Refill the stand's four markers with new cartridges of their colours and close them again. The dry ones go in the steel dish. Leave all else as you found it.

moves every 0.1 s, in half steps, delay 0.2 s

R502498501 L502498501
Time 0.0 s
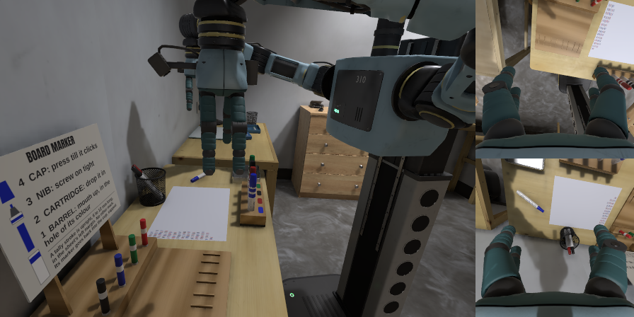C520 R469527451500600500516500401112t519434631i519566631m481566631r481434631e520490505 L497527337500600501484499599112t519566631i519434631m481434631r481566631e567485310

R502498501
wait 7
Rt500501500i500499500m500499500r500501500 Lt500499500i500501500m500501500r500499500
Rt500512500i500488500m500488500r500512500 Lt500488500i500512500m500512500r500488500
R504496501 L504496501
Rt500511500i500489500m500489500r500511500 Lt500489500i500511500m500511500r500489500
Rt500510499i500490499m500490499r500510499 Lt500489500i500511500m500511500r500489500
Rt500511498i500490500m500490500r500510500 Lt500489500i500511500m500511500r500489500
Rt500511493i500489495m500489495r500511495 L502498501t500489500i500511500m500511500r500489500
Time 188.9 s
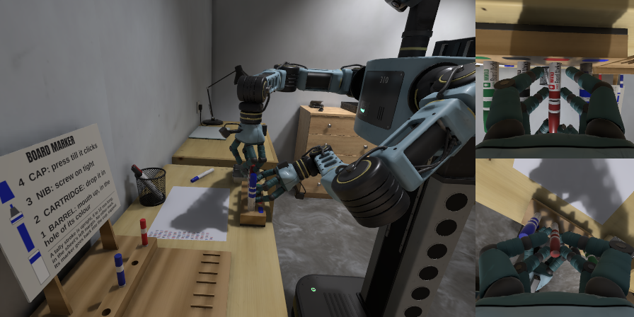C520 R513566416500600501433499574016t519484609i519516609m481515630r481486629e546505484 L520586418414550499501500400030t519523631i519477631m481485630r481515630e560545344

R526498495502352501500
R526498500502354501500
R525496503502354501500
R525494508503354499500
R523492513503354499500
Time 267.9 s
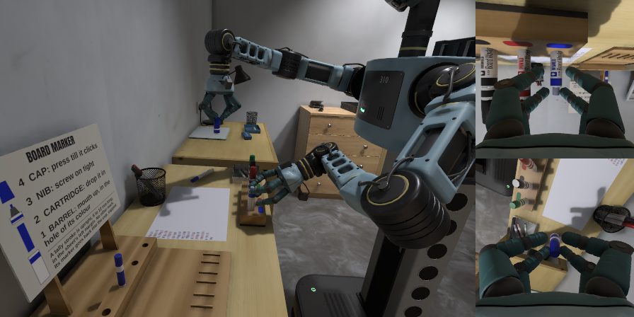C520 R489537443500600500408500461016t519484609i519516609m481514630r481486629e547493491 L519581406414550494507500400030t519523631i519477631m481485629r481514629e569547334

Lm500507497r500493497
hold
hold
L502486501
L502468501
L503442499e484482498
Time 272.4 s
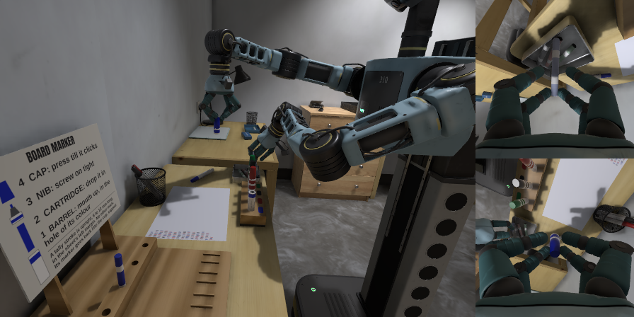C520 R489537443500600500408500461016t519484609i519516609m481514630r481486629e547493491 L523580477458583537433500426030t519523631i519477631m481488629r481512628e554542381

L463538535
L463542535
L466544532
L475536525
L485528516
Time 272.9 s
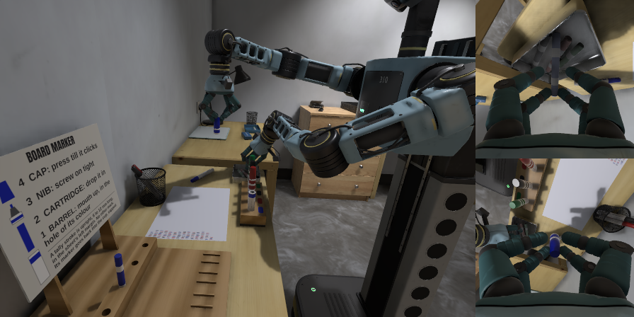C520 R489537443500600500408500461016t519484609i519516609m481514630r481486629e547493491 L516588483459583537433500426030t519523631i519477631m481488628r481512628e556542388

L493514508
hold
hold
hold
Lm500497499r500503499
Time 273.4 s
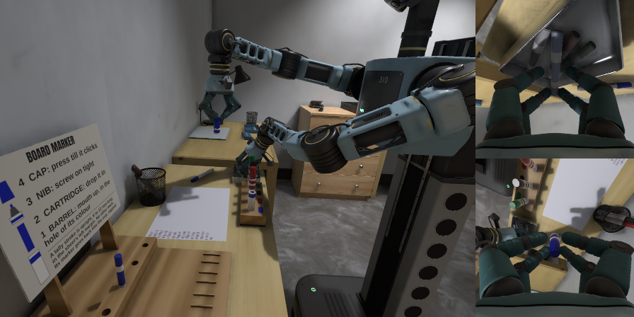C520 R489537443500600500408500461016t519484609i519516609m481514630r481486629e547493491 L512593486458583537433500426030t519523631i519477631m481488628r481512628e558542393

hold
hold
Lm500497499r500503499
Lm500493502r500507502
L503500499500502500500
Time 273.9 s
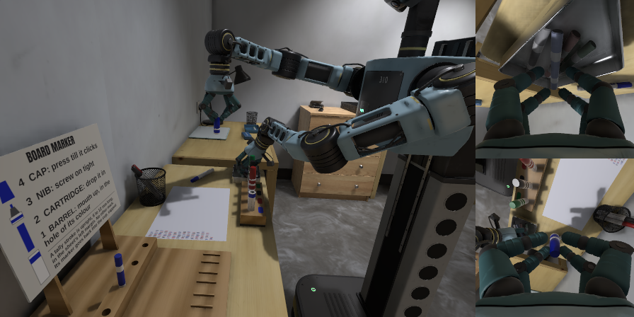C520 R489537443500600500408500461016t519484609i519516609m481514630r481486629e547493491 L512593486458583537433500426030t519523631i519477631m481485628r481514628e558542393

Lm500496502r500504502
Lm500498501r500502501
Lm500498501r500502501
Lr500502501
Lm500498501r500502501
hold
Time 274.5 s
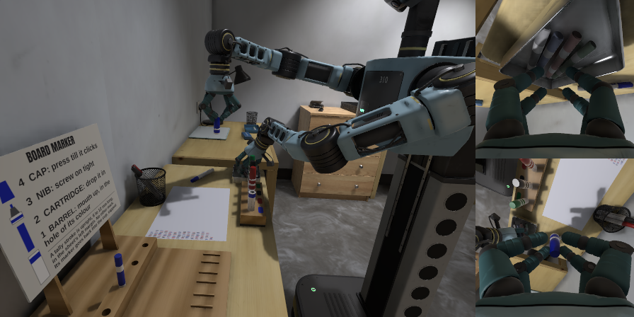C520 R489537443500600500408500461016t519484609i519516609m481514630r481486629e547493491 L512593486459583538432500426030t519523631i519477631m481479630r481521630e558542393

hold
L501486498
L500472496502498501500
L495454485503494503500
L489444468502490505500
L477434439503488508500
L467426416503486510500
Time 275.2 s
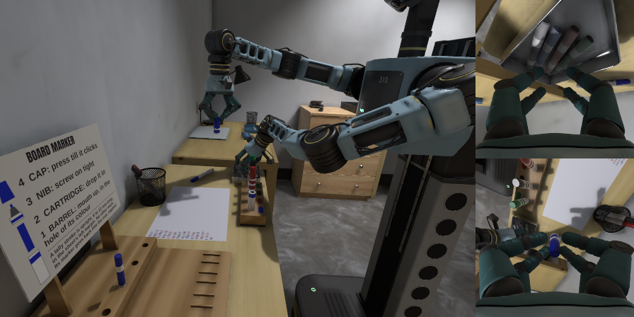C520 R489537443500600500408500461016t519484609i519516609m481514630r481486629e547493491 L512590486458582538433500426030t519523631i519477631m481478631r481522630e557542392

L457424397504484510500
L455426385504484510500
L456434379503484510500
L455440375503484510500e488482396
L456448373503482510500
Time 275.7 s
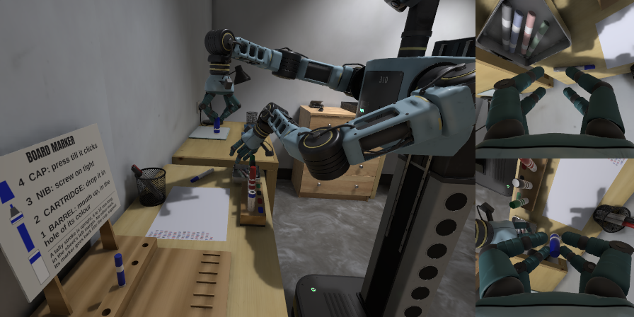C520 R489537443500600500408500461016t519484609i519516609m481514630r481486629e547493491 L505576470449579536441498419030t519523631i519477631m481477631r481522630e552540376

L455456370504482510500
L456466366504482510500
L458472363504482510500
L459480361503482510500
L459486361503482510500
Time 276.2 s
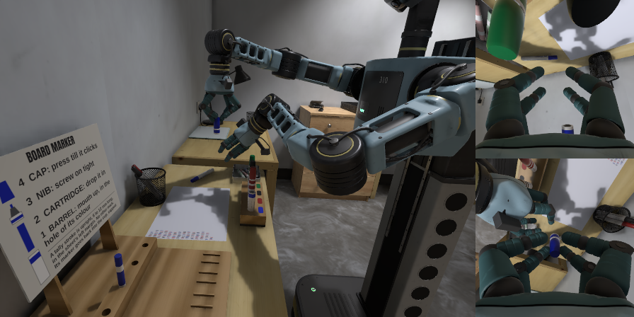C520 R489537443500600500408500461016t519484609i519516609m481514630r481486629e547494491 L495565441439573531452497412030t519523631i519477631m481477631r481522630e553537350

L461496362503482510500
L463504360504482510500
L465510361504482512500
L465516361504482512500
L465520361504482512500
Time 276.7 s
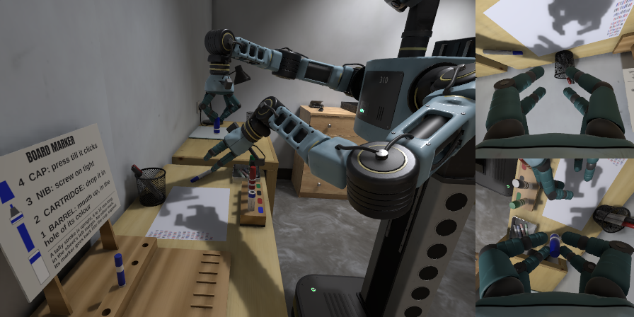C520 R489537443500600500408500461016t519484609i519516609m481514630r481486629e547494491 L487563415432568526462497408030t519523631i519477631m481477631r481522630e560536334

L466526364504482510500
L466530364504482510500
L468534364503482510500
L465534366502482512500
L465536366503482510500
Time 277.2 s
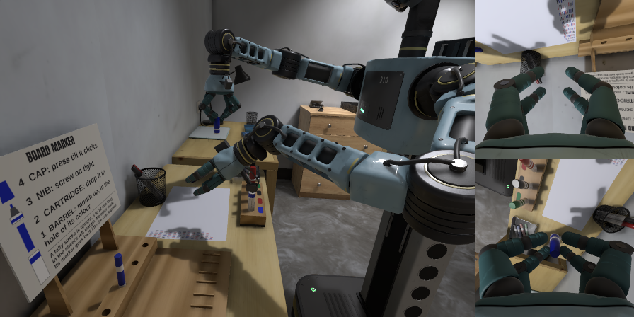C520 R489537442500600500408500461016t519484609i519516609m481514630r481486629e547494491 L480567387424562519474497403030t519523631i519477631m481477631r481522630e573533319

L465534366504484510500
L465532367504484510500
L465530372504484512500
L466526381503484510500
L471522400503484510500
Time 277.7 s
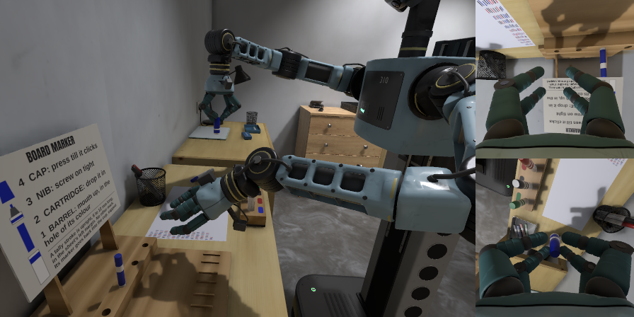C520 R489537442500600500408500461016t519484609i519516609m481514630r481486629e547494491 L472575356418556511487499401030t519523631i519477631m481477631r481522630e582531312

L476516419501486507500
L484510442502490505500
L490506461500492504500
L495502481
hold
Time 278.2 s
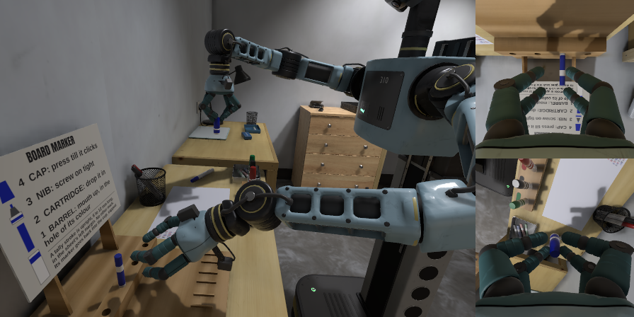C520 R489537442500600500408500461016t519484609i519516609m481514630r481486629e547494491 L466579338414551504495500400030t519523631i519477631m481477631r481522630e583531311

L500498500
L501498503500500500500
hold
hold
hold
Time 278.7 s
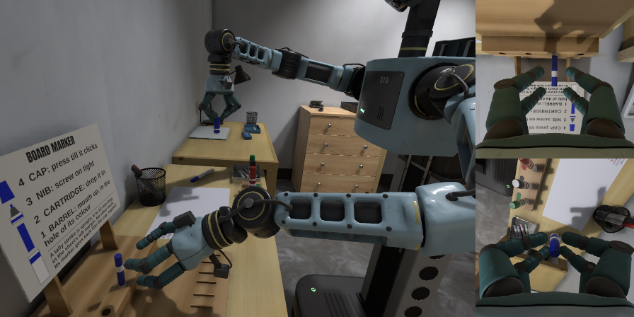C520 R489537442500600500408501461016t519484609i519516609m481514630r481486629e547494491 L465580335413550503497500400030t519523631i519477631m481477631r481522630e583532312

hold
hold
L503496503
hold
L503496503
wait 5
L494502504
L483506504
L470512505
L462514504
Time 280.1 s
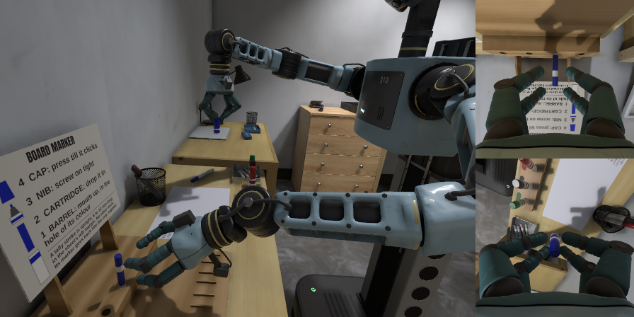C520 R489537442500600500408500461016t519484609i519516609m481514630r481486629e547494491 L465580336413550503497500400030t519523631i519477631m481477631r481522630e583532312

L465512506
L474508505498500499500
L488502504
hold
hold
